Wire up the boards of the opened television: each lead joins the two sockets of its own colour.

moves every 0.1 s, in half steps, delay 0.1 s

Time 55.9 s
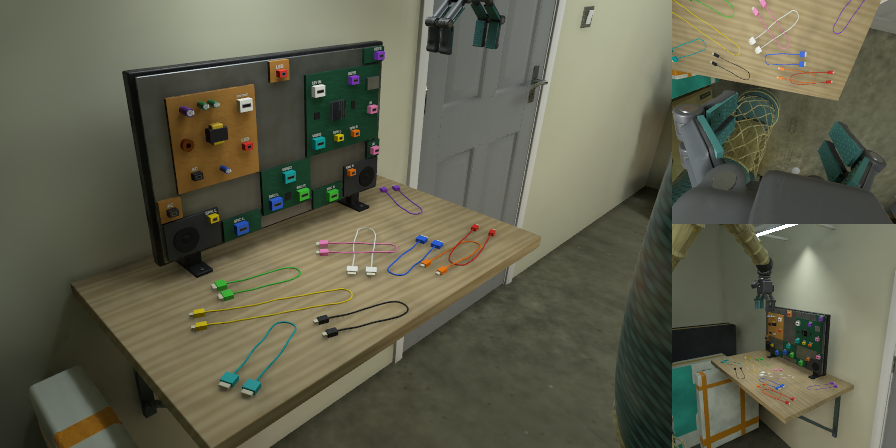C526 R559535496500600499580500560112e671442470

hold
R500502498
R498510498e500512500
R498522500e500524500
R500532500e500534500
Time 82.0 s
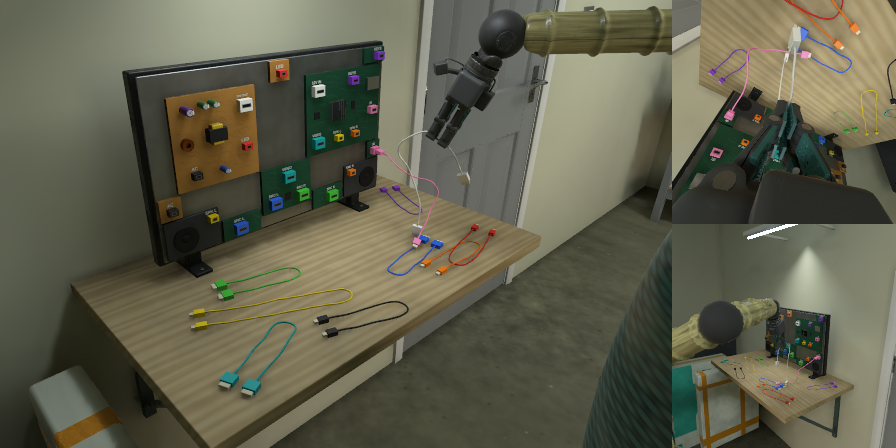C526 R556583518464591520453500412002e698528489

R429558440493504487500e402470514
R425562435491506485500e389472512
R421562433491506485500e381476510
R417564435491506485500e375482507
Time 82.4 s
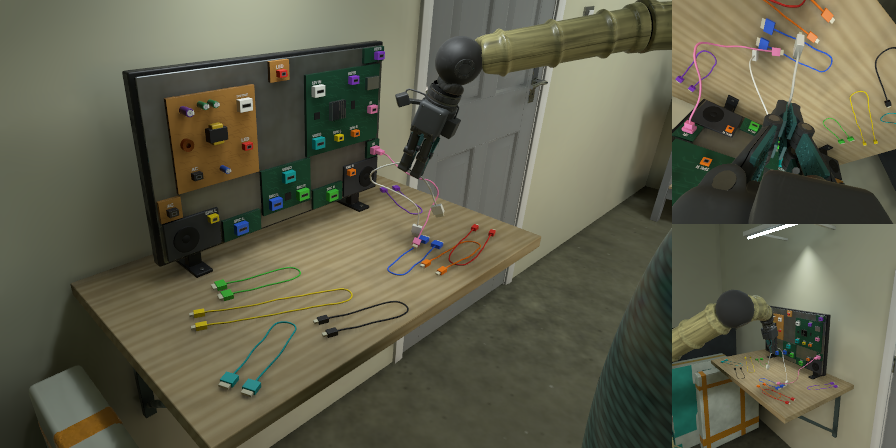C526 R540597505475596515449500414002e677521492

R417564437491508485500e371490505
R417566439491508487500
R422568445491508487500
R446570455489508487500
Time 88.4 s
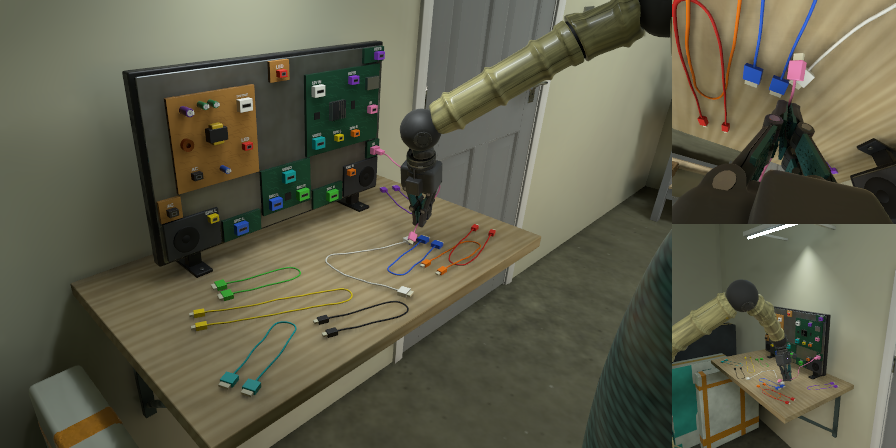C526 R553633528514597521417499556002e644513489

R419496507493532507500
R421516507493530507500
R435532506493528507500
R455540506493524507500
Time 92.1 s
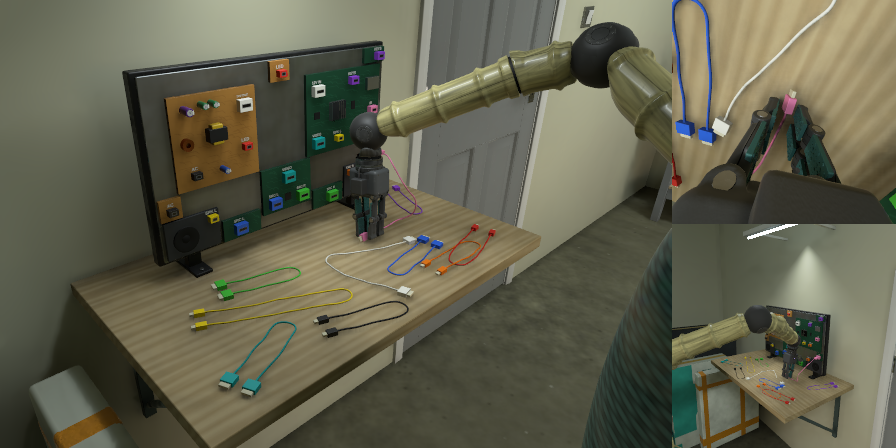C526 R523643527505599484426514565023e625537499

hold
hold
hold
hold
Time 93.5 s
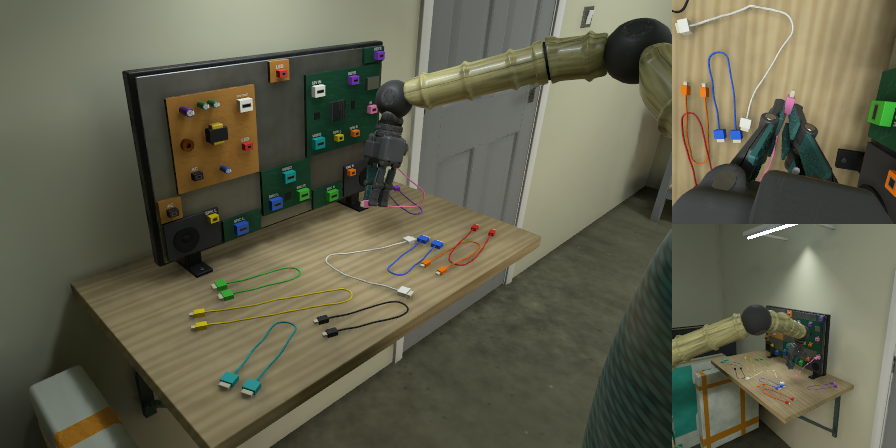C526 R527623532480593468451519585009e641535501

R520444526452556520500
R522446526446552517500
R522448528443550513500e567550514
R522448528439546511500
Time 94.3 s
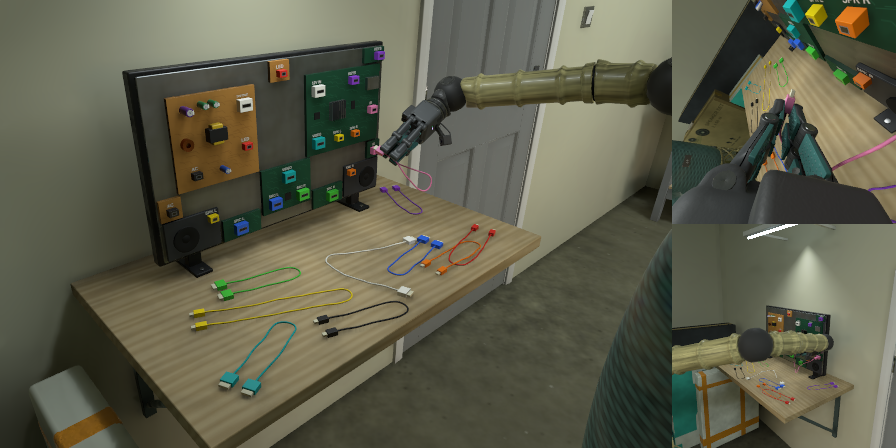C526 R536599544431542441503583556009e669551506

R520440542429520504500
R508444545439512505500
R496456546453508504500
R483476539474504502500
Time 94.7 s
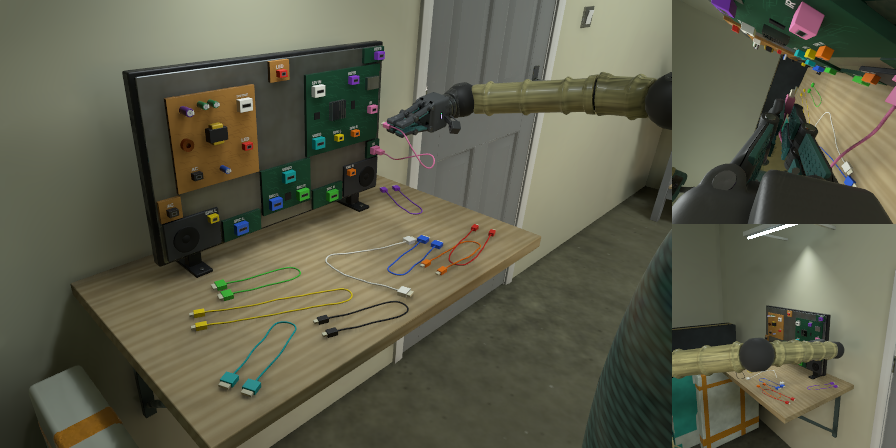C526 R540586554423511438505599511009e671559508

R475490528
R481498514
hold
hold
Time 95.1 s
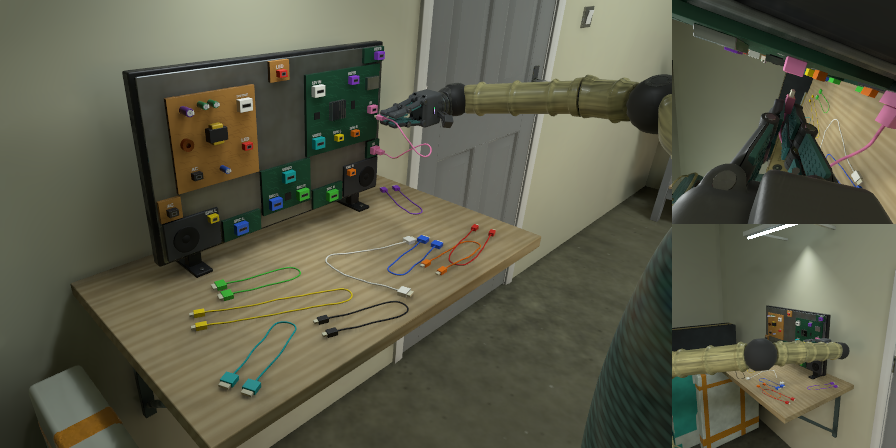C526 R536584559422506438504600504009e663561509

hold
hold
hold
hold
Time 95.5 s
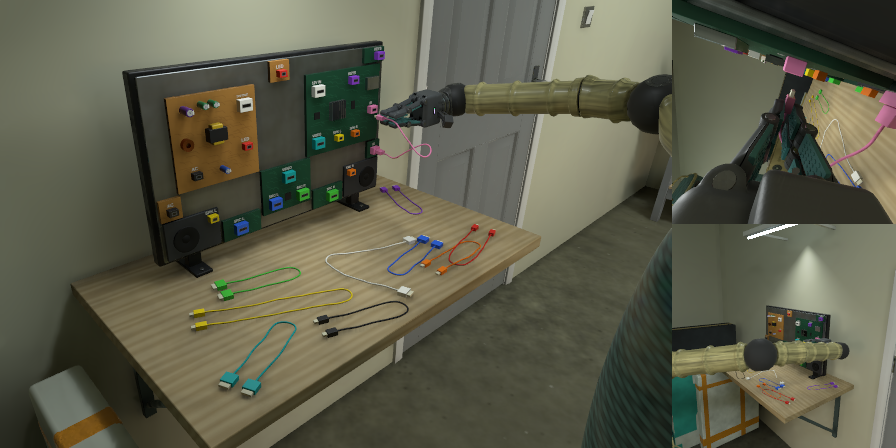C526 R536584559422505438504600504009e664561509

R501494510495500508500
R500488522489502513500
R500490522489502511500
R499492514493502507500
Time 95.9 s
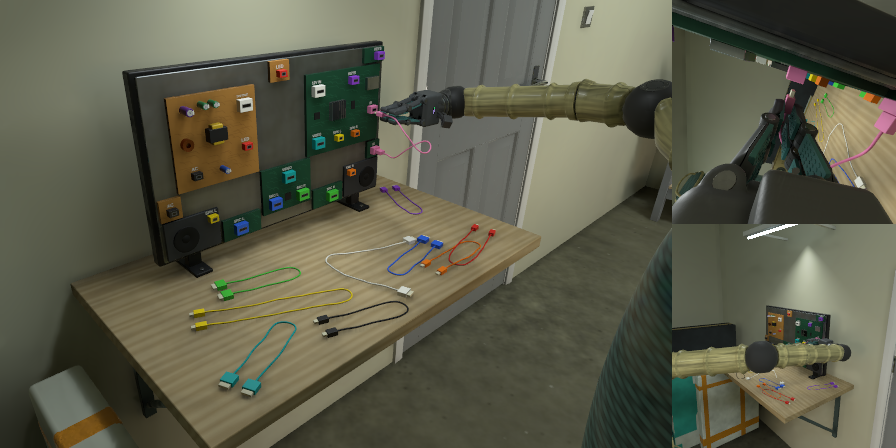C526 R536583562421498438498600499009e662564510

hold
hold
hold
hold
hold
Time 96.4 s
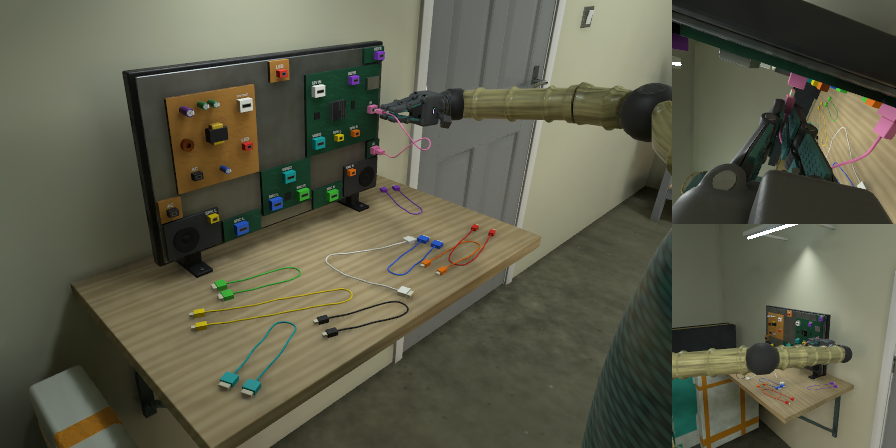C526 R536582564421495439496600497009e661566510

hold
R498498500
R496498502500498500500
R494500503
R492500503
R492498505
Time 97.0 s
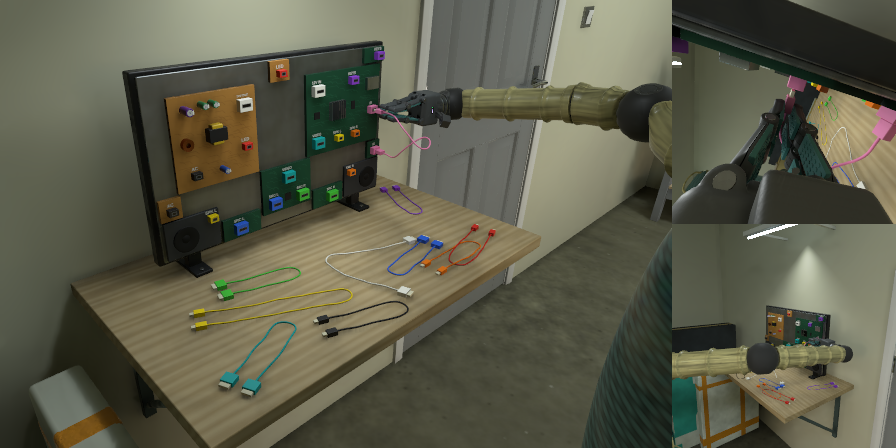C526 R536582564421495438496600497009e659566510

R491498507
R487498511
R483498515
R483498515
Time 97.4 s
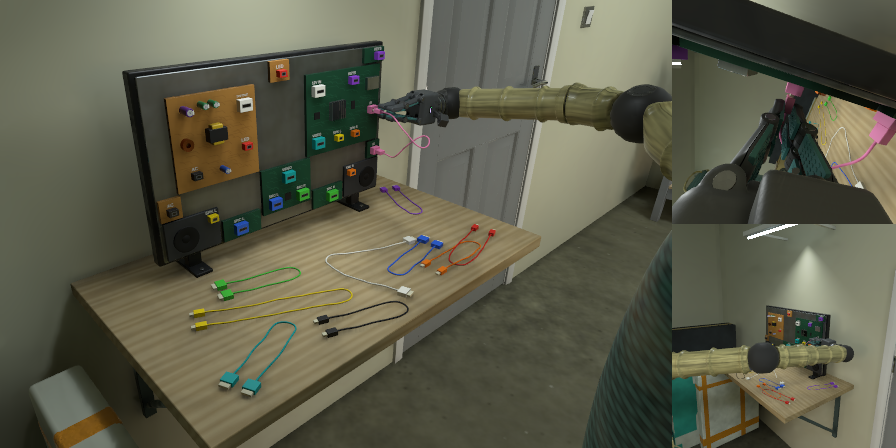C526 R535582566422495437497600497009e656567510

R485498513
hold
hold
R490500505
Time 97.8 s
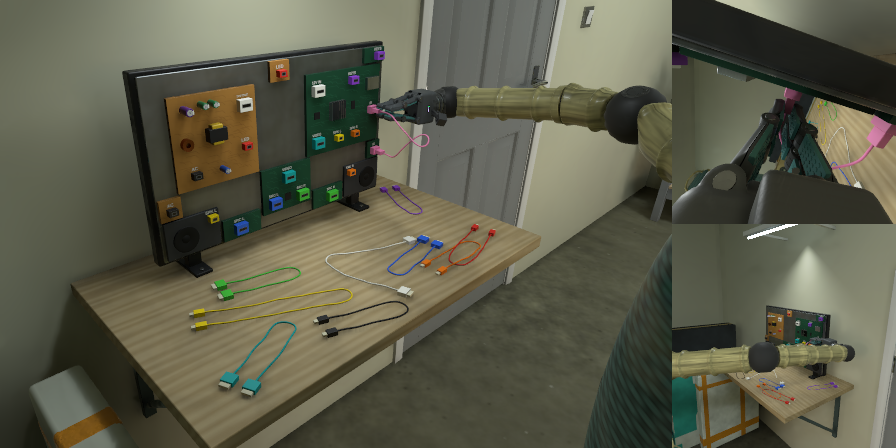C526 R534582566423496437497600497009e653567511

R494500499
R498498496
R503498494
hold
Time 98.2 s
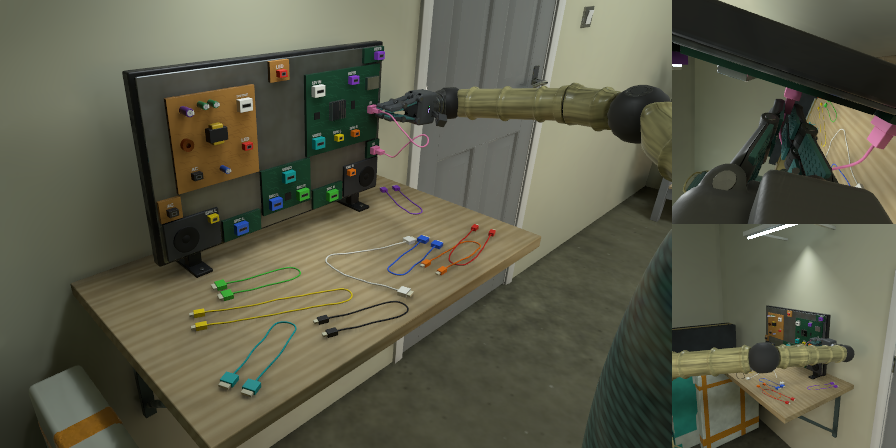C526 R534582566422495438496600497009e656567511

R501498494
hold
R503498494
hold
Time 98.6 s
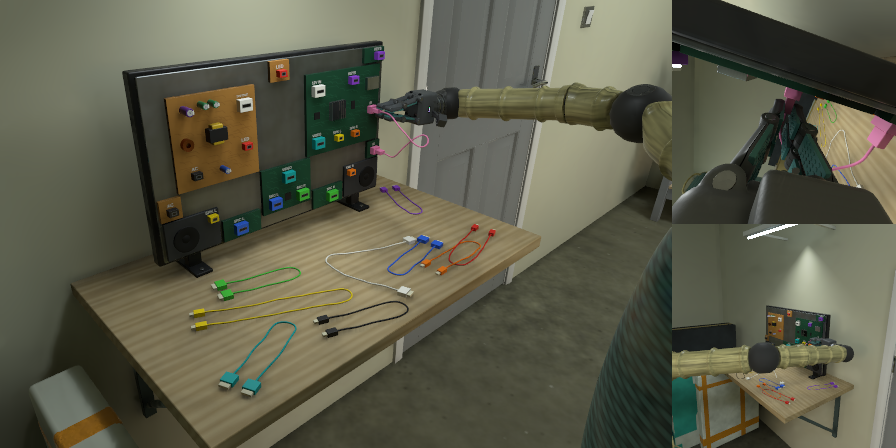C526 R534582566421495439496600497009e657566510

R500498496
R498498498500498500511
hold
hold
hold
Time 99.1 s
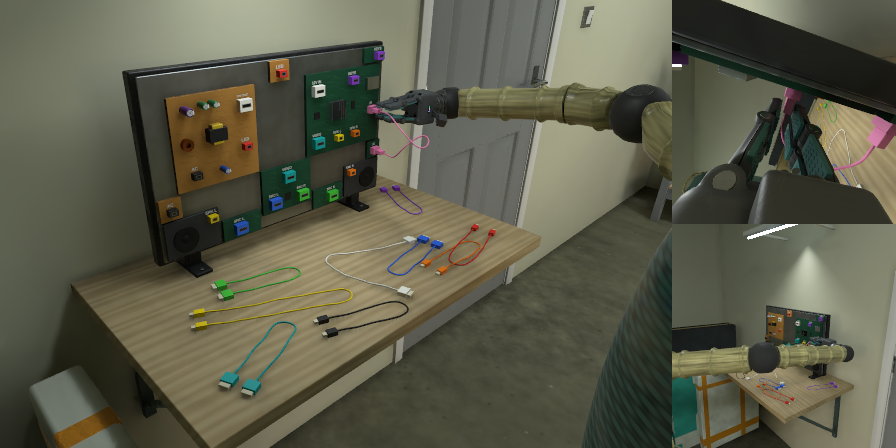C526 R534582566421495438496600497021e656566510

R498500500
hold
hold
hold
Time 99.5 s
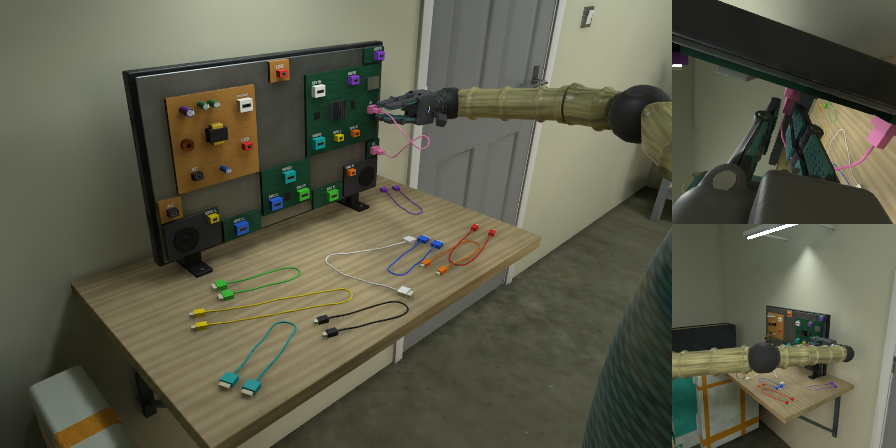C526 R534582566422495438496600497020e656567510

R528500500
R560500503
R590490506502500500500
R602478505504500500527
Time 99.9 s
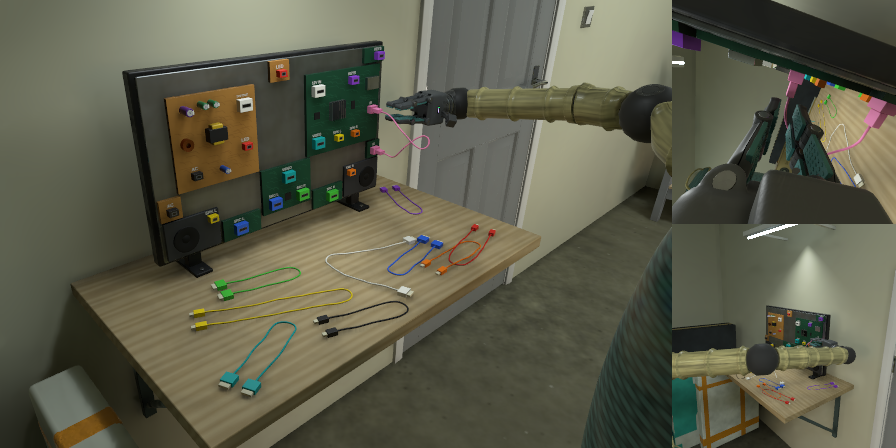C526 R543582567421495438496600497020e661566510

R604462503512500497500
R602450499522500496500e586472479
R605464475529498494500e603472471
R597490446529498494500
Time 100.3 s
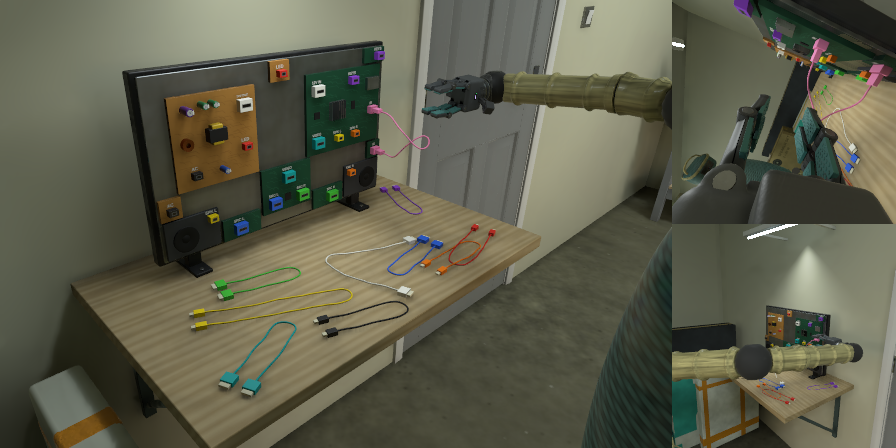C526 R566574567421504439498600509047e680561507

R549512418531496495500
R495530397535496495500
R451540393537494493500
R433542396537492491500
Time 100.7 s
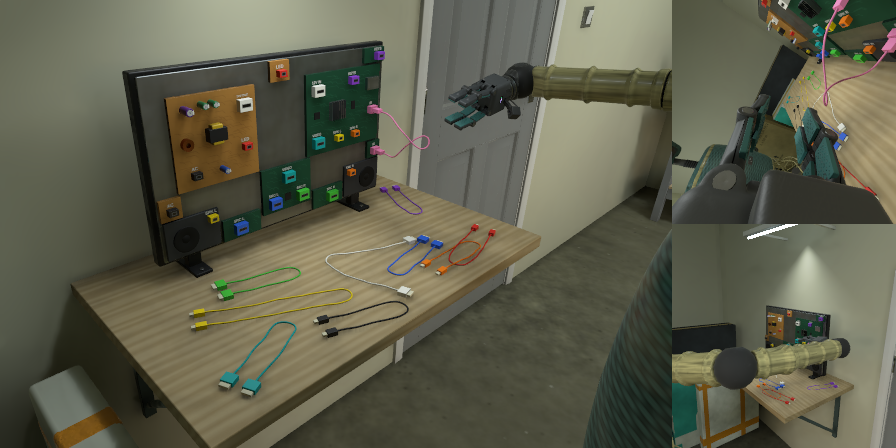C526 R573579548422521441501595532047e702557499

R420540401539490491500
R418542407541490491500e478474502
R418542409541488491500e468468503
R421540415539488491500e455460504
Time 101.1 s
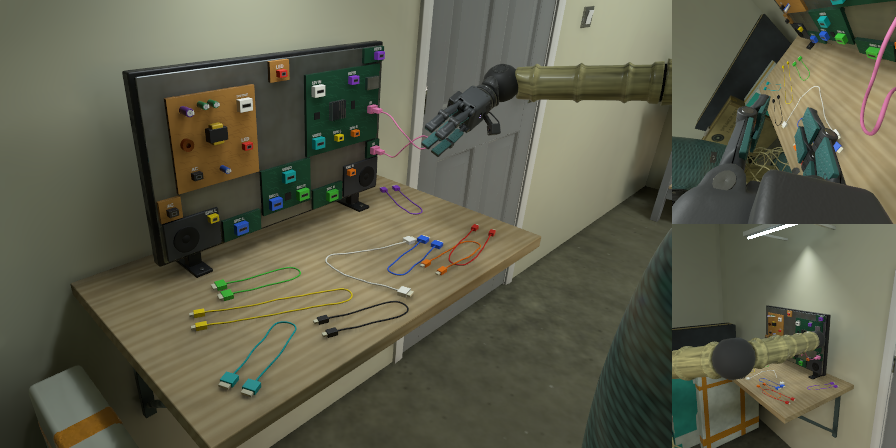C526 R556588527429543445503581559047e701551498

R421542419539486489500e439450505
R417542417539484489500e425444504
R411540414539482487500e411438502
R413540416537482487500
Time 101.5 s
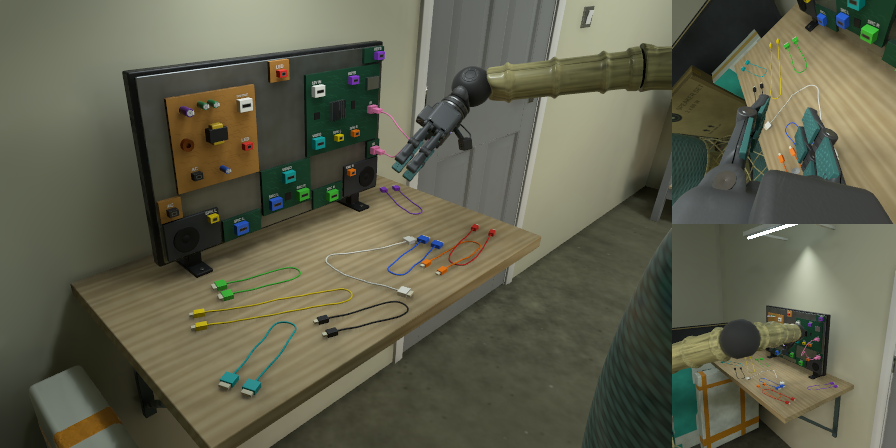C526 R538597509439564453500560580047e688541499

R415538420537480487500
R415540420535478487500
R410538422533478487500
R410538422533478485500e360440468
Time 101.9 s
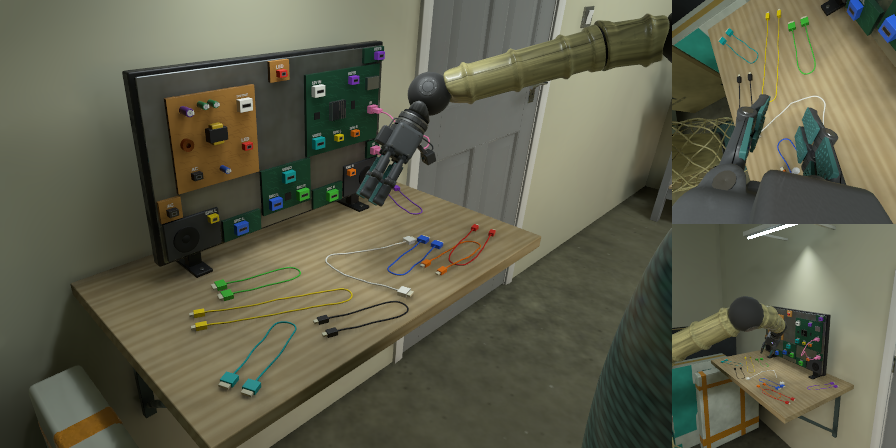C526 R518606492453581463491537593047e663526497

R412540424531478485500e357448459
R410540426527478486500e352454451
R408538428525478486500e350464445
R406538430525478484500e351478441
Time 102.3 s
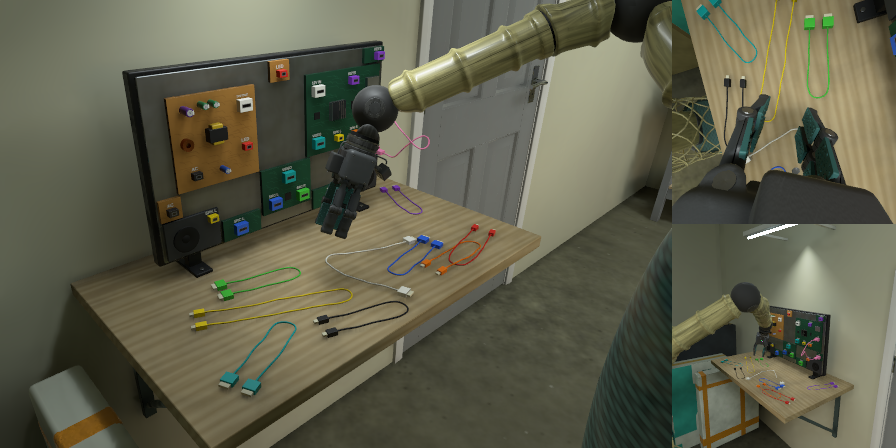C526 R498615475469592476477517596047e631515489

R403538435523478484500
R399536443521478486500
R391534456519480486500
R390532476517482485500
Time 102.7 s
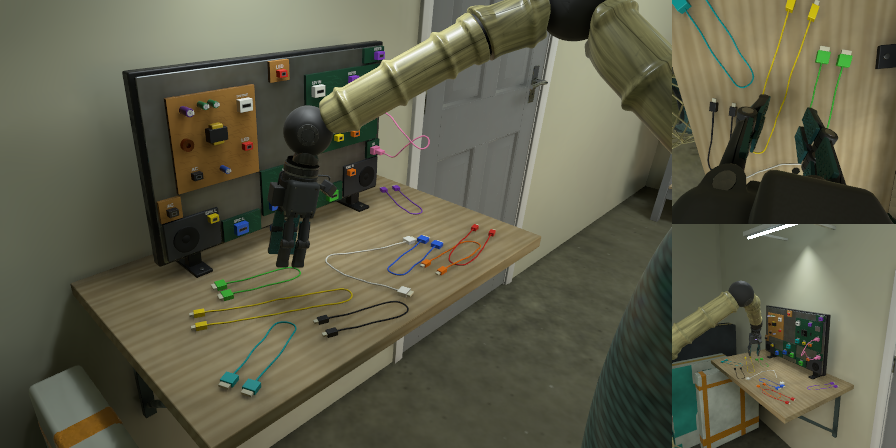C526 R476623462484598488462505592047e598513476

R396522521515484487500e391562460
R410514560511488491500
R432518570506494497500
R451528554
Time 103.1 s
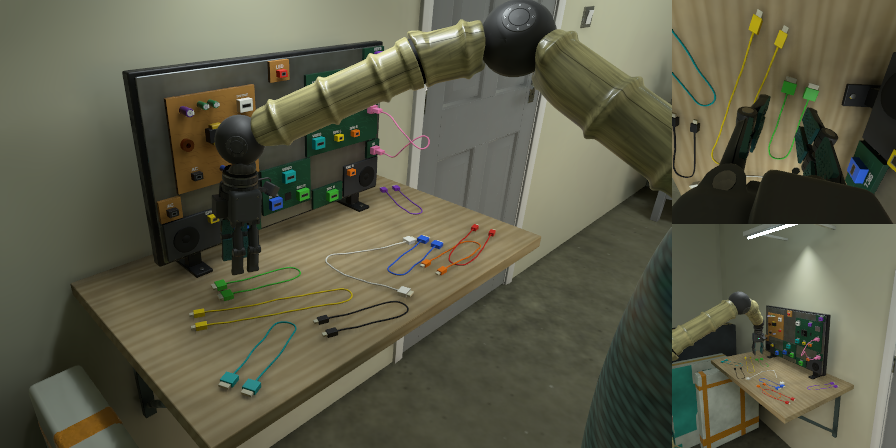C526 R455628468494600496452501588047e572526466

R473534530
R491536515
R499522508
hold
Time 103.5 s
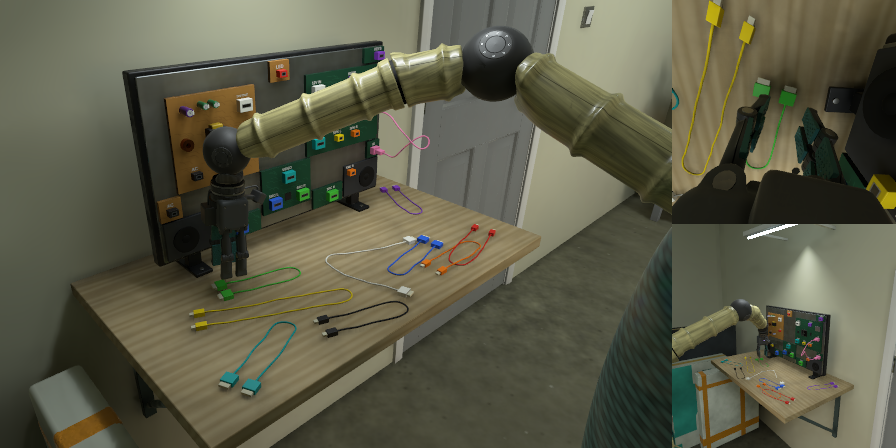C526 R449636474494600496452500588047e565535465

hold
hold
hold
hold
R502500500
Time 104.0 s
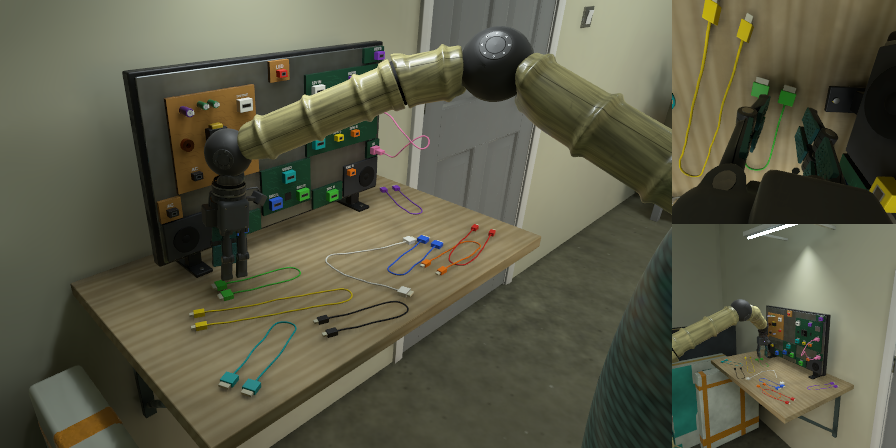C526 R449636474494600497452500588047e565536465

hold
hold
R500500500
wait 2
R502512500500498500484
R502524502
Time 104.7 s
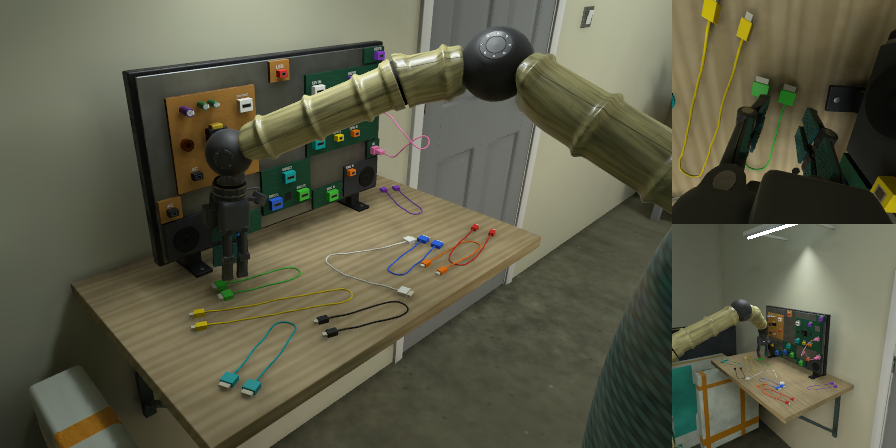C526 R450636474494600497452500588047e566535466

R502528502
R500524500
R500518498e495516506
R500514498
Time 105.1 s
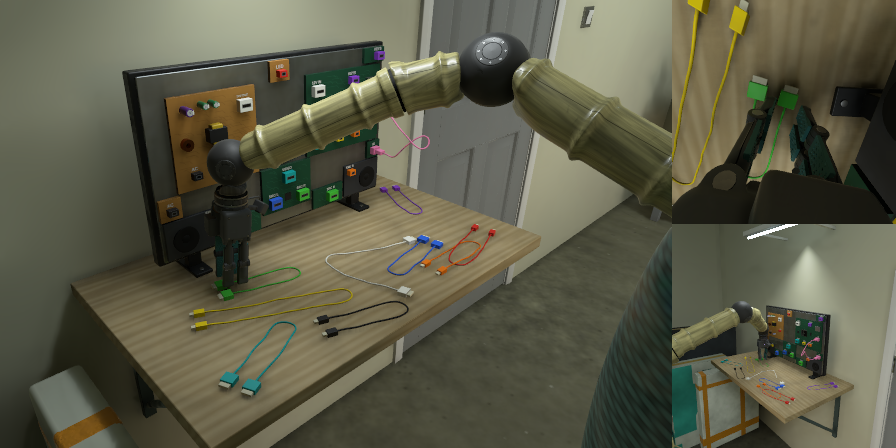C526 R450642474494600496451500587031e565538466

R500510500
R500504498
R500504498500500500469
hold
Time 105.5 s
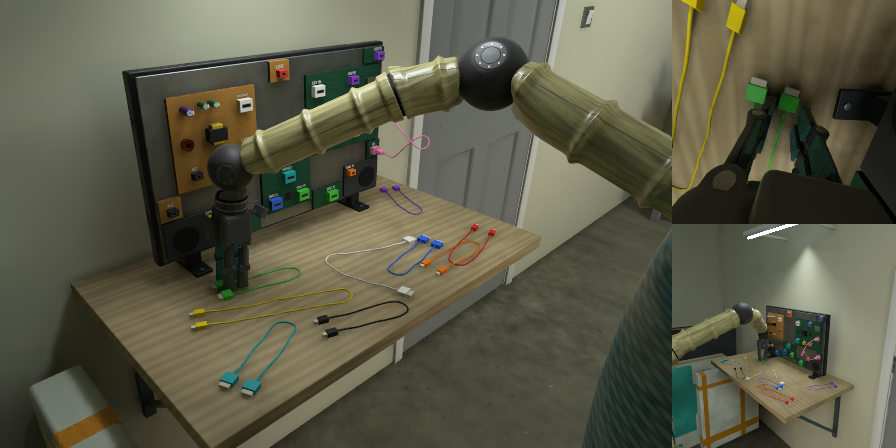C526 R450643474494600497451500587031e565540467

hold
hold
hold
hold
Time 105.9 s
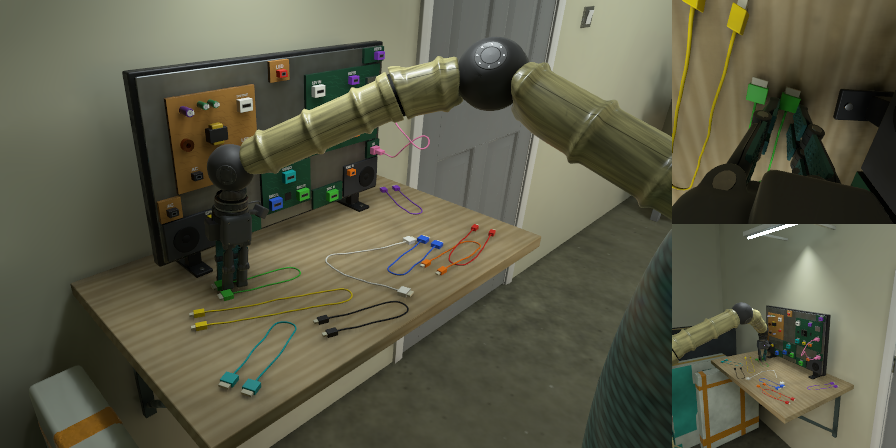C526 R450643474494600496451500587022e565540467

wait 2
R504476502
R513450509502504500500
R541442532502518500500
R569454556500534500500
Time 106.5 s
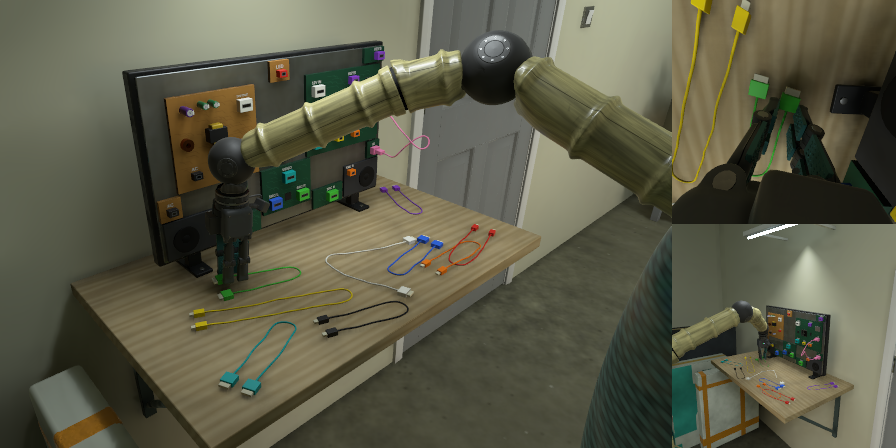C526 R451638475494600497452499588022e567536467

R588470574500544500500e574444530
R596482579502552500500e576448529
R596488577502558502500
R596490579502560504500
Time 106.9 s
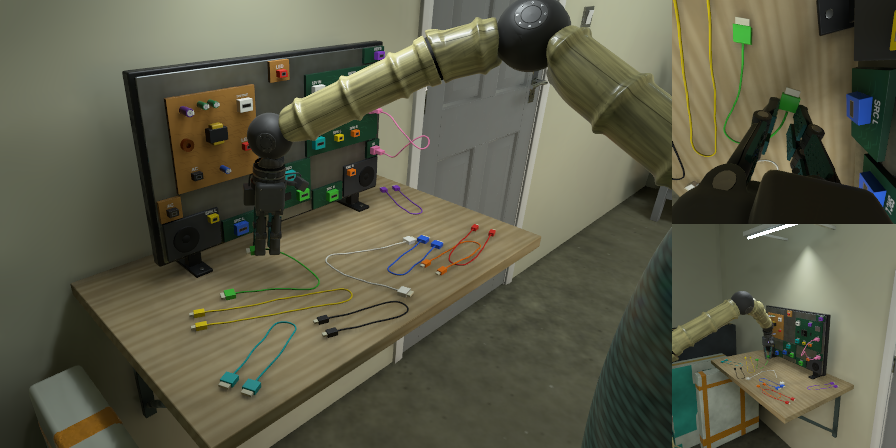C526 R469631490492600501483498598022e582523472

R597494581502562504500
R597496581502562504500e560456505
R595496581502562504500e558462505
R593494580501558506500
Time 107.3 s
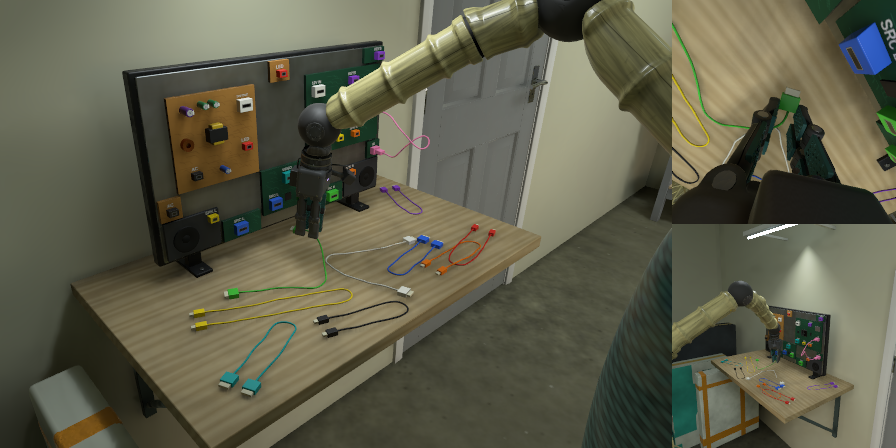C526 R491630507490599506530497595022e597512474

R591494582501552506500
R585496584501548506500
R562496578500536504500e537496513
R536498567500522502500e523510518
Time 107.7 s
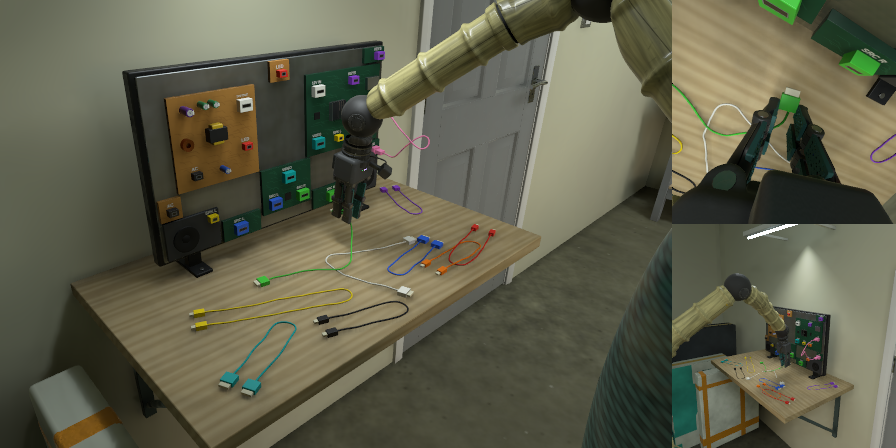C526 R511629525488599511566499575022e609505475

R505498553502512500500e501518514
R483500535502504500500e487520511
R483500517
hold
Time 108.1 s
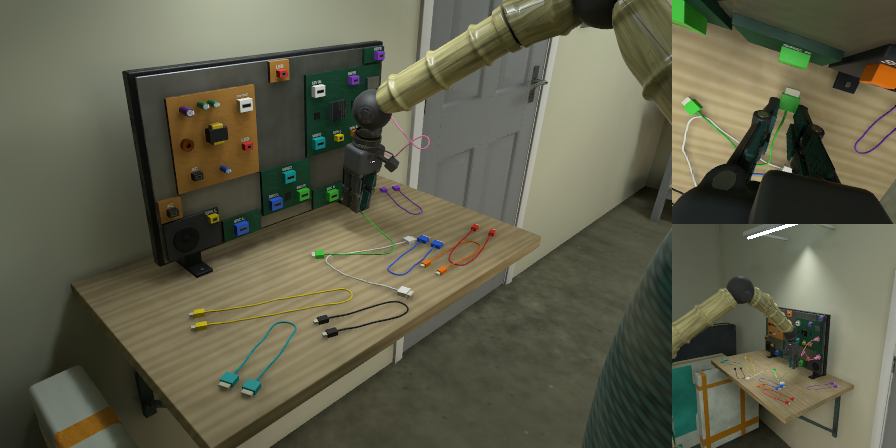C526 R514629537489599512574500567022e610509479

hold
hold
R498500500
hold
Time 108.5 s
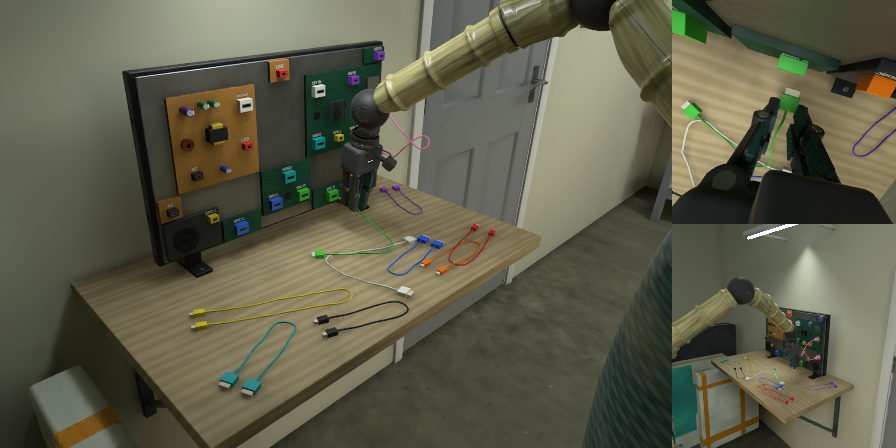C526 R514629538489599513574500568022e610509479

R494498499
R488498497
R484498499
R486498501
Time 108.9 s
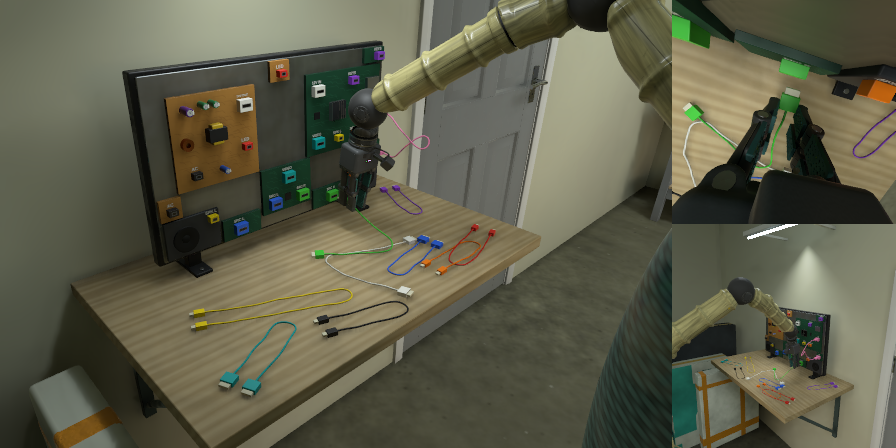C526 R512629538489599513574500568022e609510479

R490498503
R494500505
R494500505
R494500503
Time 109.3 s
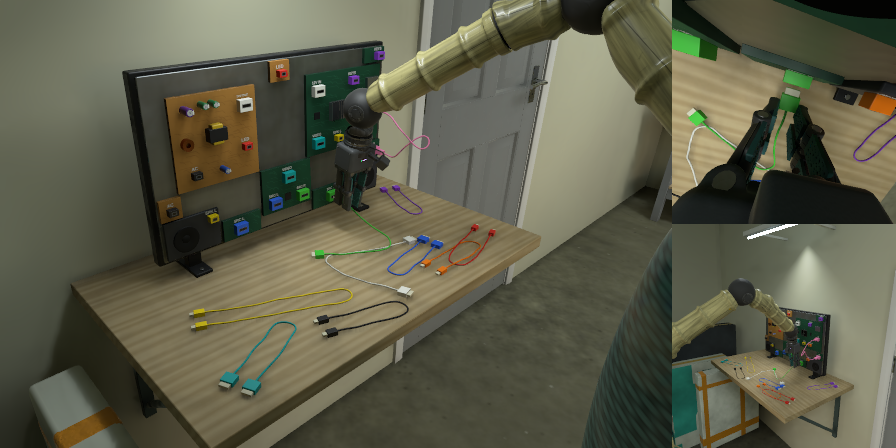C526 R510628538489599513574500568022e607511479

R494498505
R493498507
R491498511
R487500515
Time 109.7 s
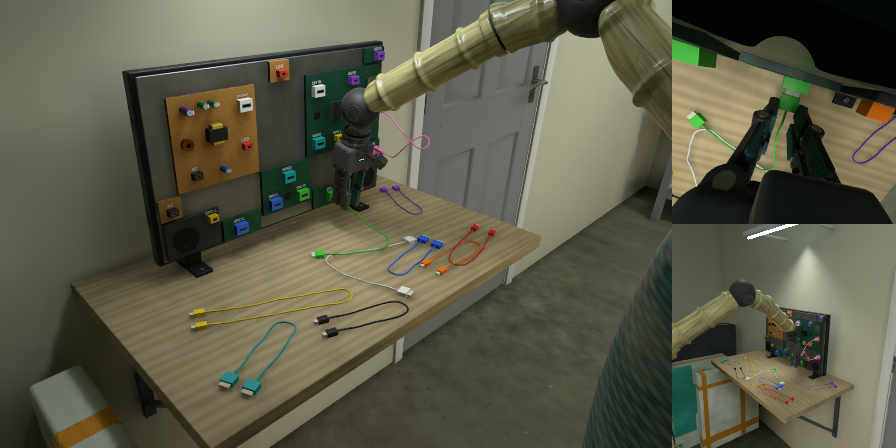C526 R509628539489599512574500568022e606512479

R484500517
R482500521
R482500521
R484502517
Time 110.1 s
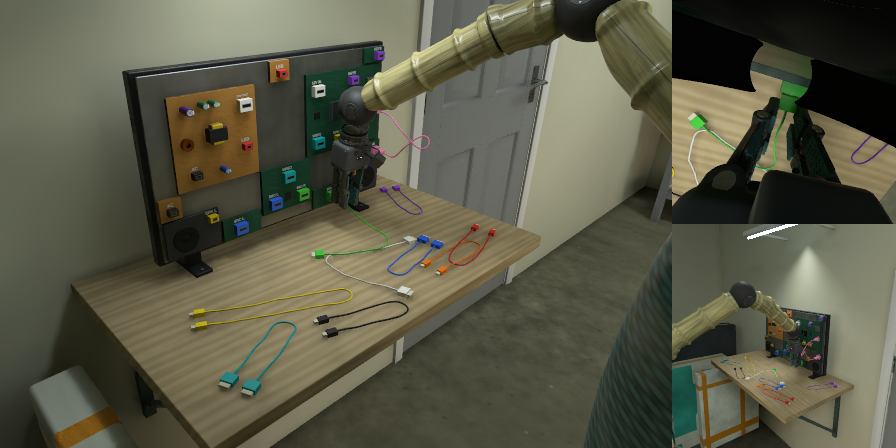C526 R508628540490599511574500568022e605514480

R489502511
R495502506
R500502500
R502502496
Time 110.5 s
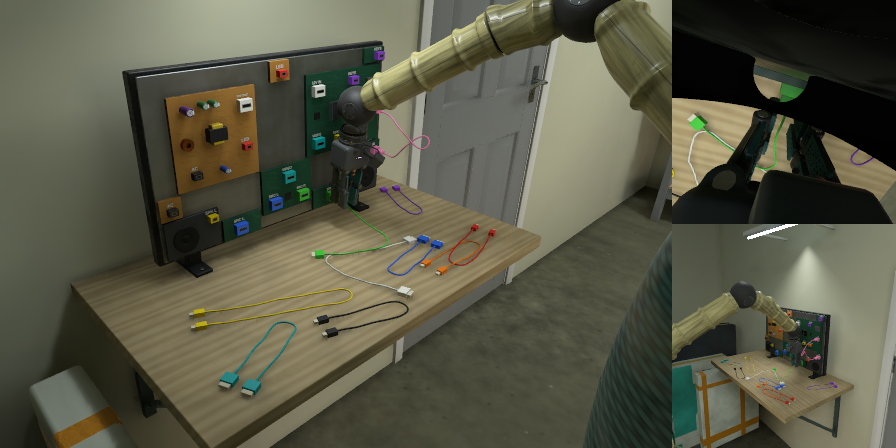C526 R508628541490599511574500568022e605514480

R503500494
R503500494
hold
hold
R500500496
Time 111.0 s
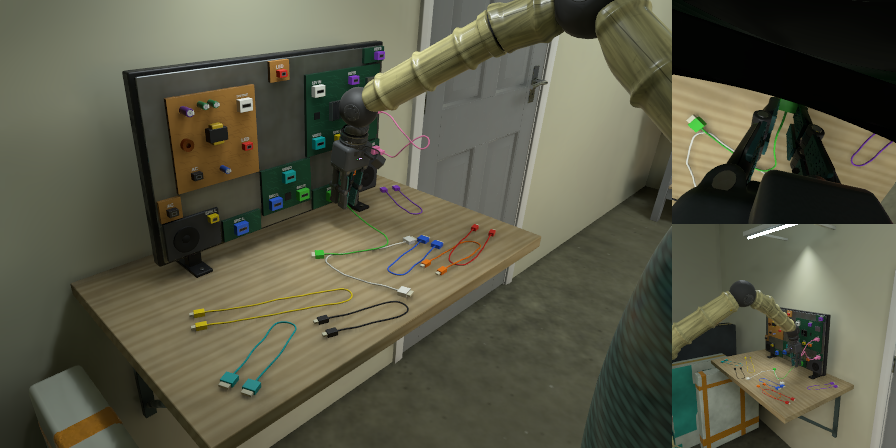C526 R508628541489598513574500568022e605512479

R500500498498498500511
R500500500
hold
hold
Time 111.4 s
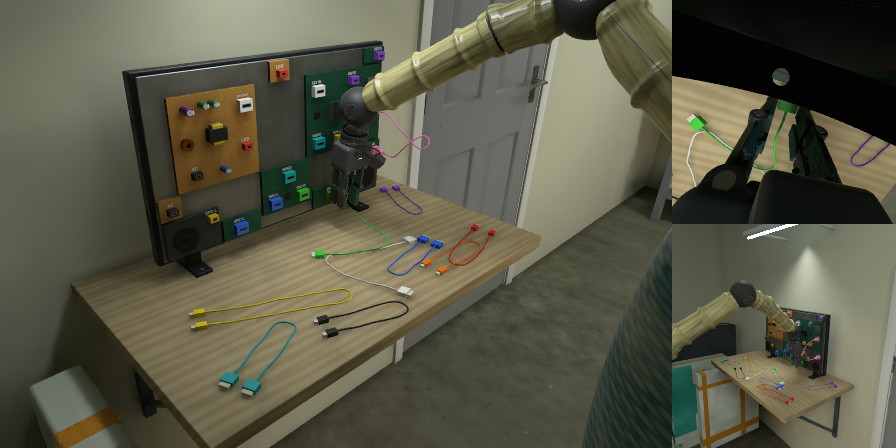C526 R508628541489599512573500568034e605513479

hold
hold
R511480487
R525460472
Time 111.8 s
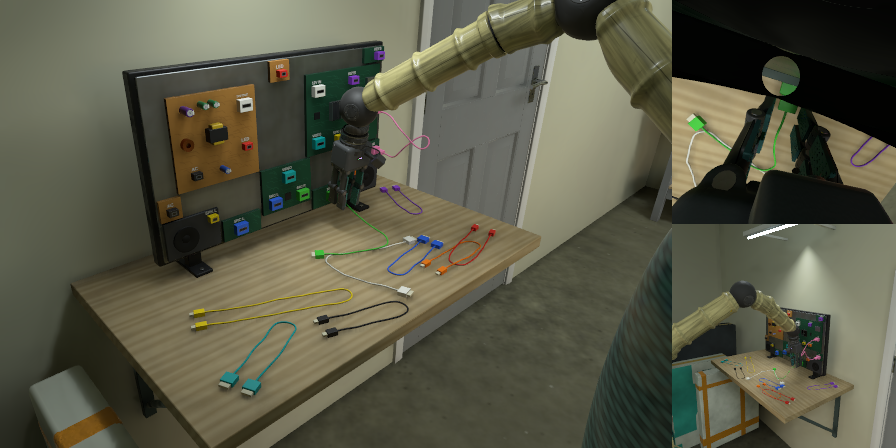C526 R508628540489599512573500568033e606513480

R542446453500492498500e550446478
R558450437500484498514e566442478
R569468426498478496500e576444478
R577486418498472496500e580452483
